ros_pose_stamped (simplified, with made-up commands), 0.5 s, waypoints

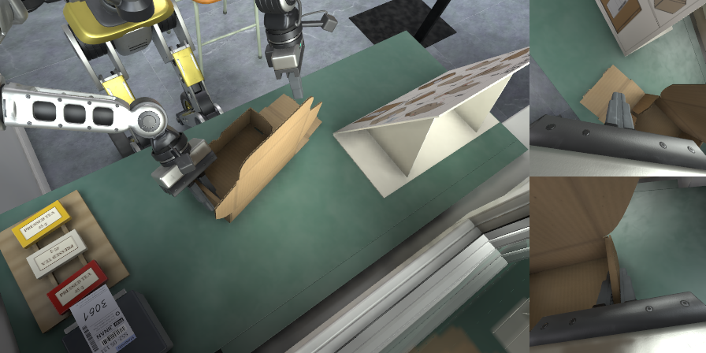R 572 -111 24, 67 17 -72, 25 -97 0, 9. L 480 170 91, 43 13 -89, 66 -71 22, 0. Base. Camera 788 -218 663, -29 32 -90, 58 81 11
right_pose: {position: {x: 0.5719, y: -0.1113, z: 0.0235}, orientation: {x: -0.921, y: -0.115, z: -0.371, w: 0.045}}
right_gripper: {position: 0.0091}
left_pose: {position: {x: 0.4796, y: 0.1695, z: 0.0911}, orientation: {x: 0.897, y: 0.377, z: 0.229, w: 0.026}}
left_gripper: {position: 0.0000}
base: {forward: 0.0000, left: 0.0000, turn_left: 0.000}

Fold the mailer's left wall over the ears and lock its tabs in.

right_pose: {position: {x: 0.5737, y: -0.1125, z: 0.0183}, orientation: {x: -0.917, y: -0.114, z: -0.379, w: 0.046}}
right_gripper: {position: 0.0000}
left_pose: {position: {x: 0.4824, y: 0.2088, z: 0.0693}, orientation: {x: 0.922, y: 0.217, z: 0.320, w: -0.010}}
base: {forward: 0.0000, left: -0.0001, turn_left: 0.000}
